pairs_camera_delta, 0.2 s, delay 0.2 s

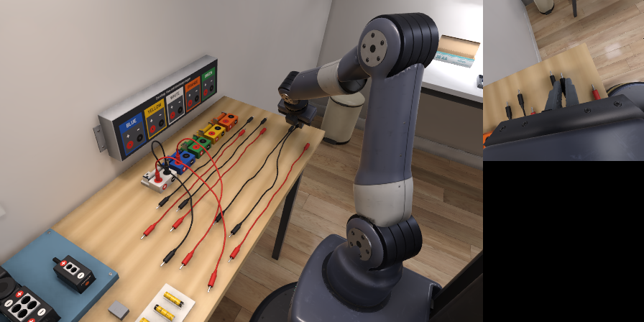R 192 -127 1033, 22 31 92, 82 45 -35, 10. Base. Camera 625, 7 -75 -66

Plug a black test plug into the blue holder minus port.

position x=-72 y=+10 z=-36 rotation rx=-12.2 ry=-5.2 rz=+12.0 grip=-10 | base forward=+0 left=+0 turn_left=+0.0
